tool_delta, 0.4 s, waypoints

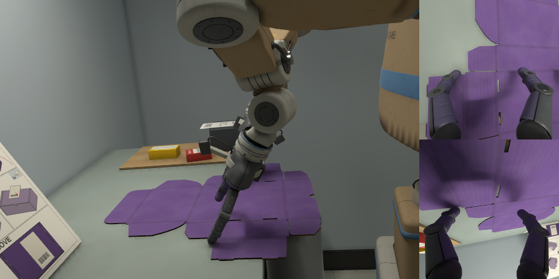R 14 316 938, -52 85 -11, -14 -21 -97, 110, tips 0 -64 146, 0 63 147. L -22 316 691, -47 85 25, 14 -21 97, 110, tips 0 63 146, 0 -63 147. Base. Camera 344, -3 24 97, 99 11 0

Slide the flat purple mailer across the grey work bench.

R493505484500501500479t500513501i500489500 L512506487500499500479t500488500i500512500 B500501500
